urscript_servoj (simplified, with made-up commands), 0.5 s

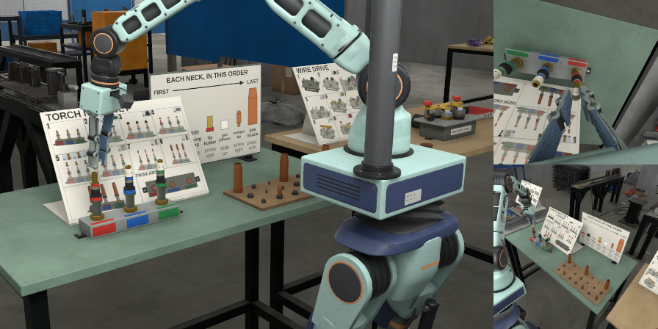R joints -44 45 -3 76 -1 48 18, 522 423 189, 18 8 -98, -43 90 -1, 19. Torso joints 431. Base. Camera -822 1045 586, 75 -60 -28, -62 -78 0
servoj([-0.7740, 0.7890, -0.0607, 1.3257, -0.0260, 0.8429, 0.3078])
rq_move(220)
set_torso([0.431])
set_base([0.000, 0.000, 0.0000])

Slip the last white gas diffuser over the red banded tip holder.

servoj([-0.7776, 0.7972, -0.0586, 1.3147, -0.0245, 0.8396, 0.3125])
rq_move(255)
set_base([0.000, 0.000, 0.0003])
